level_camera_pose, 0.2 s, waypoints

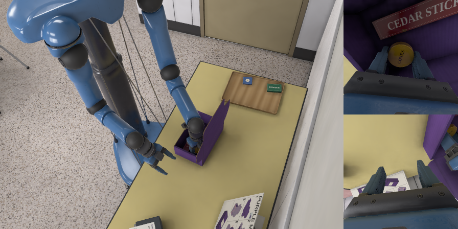R -156 1291 636, 55 82 -16, 49 -17 85, 72. L -15 1392 768, 0 100 0, 86 0 51, 55. Base. Camera 2189, -9 81 58, 99 11 0
R461823409555582484549483585072 L496848442500600500586500551055 B500500500

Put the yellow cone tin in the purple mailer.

L496852442500600500586500551052
